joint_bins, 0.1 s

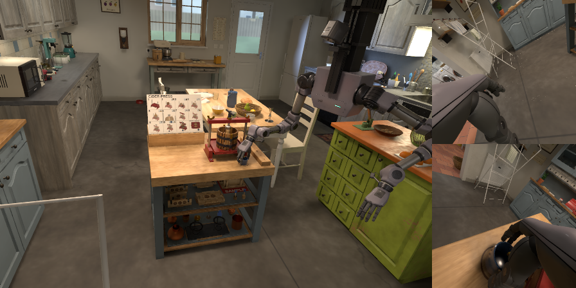R joints -9 12 102 18 -56 -10, 432 -314 775, 0 0 -100, 98 18 0, 72, tips 15 3 124, 24 90 125, 5 90 125, -11 40 65, -27 38 58. L joints -48 67 111 12 -24 56, 331 482 852, 0 0 -100, -100 0 0, 96, tips 15 12 123, 26 -105 124, 5 -106 125, -16 -106 122, -40 -102 103. Torso joints 506. Base. Camera 1565 841 1653, -54 -72 -43, -82 57 7

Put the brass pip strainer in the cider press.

128 129 130 128 126 129 191 128 128 128 128 128 128 128 128 128 128 128 128 128 128 128 128 128 128 128 128 128 255 128 128 128 128 128 128 128 128 128 128 128 128 128 128 128 128 128 128 128
